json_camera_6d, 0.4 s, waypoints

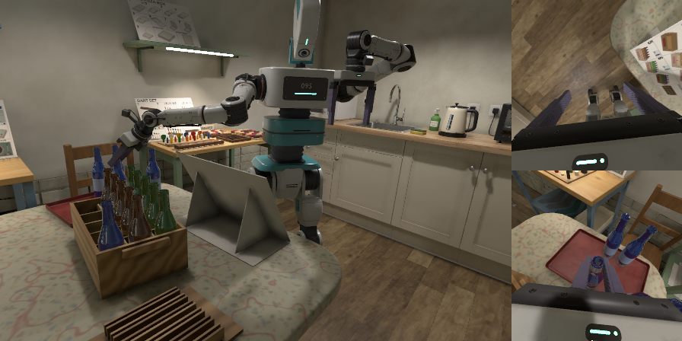R -552 -34 1176, -71 60 37, 26 -27 93, 27. L 323 -171 1043, -4 96 28, -96 4 -27, 128. Base. Camera 1250, 4 -96 -28
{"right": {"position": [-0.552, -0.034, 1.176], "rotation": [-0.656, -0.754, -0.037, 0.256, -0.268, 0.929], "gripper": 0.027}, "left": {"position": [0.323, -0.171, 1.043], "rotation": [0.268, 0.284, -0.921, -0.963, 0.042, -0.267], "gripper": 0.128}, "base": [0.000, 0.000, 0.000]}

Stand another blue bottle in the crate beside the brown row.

{"right": {"position": [-0.547, -0.081, 1.152], "rotation": [-0.661, -0.748, -0.055, 0.229, -0.272, 0.935], "gripper": 0.000}, "left": {"position": [0.323, -0.171, 1.043], "rotation": [0.268, 0.284, -0.921, -0.963, 0.042, -0.267], "gripper": 0.128}, "base": [0.000, 0.000, 0.000]}
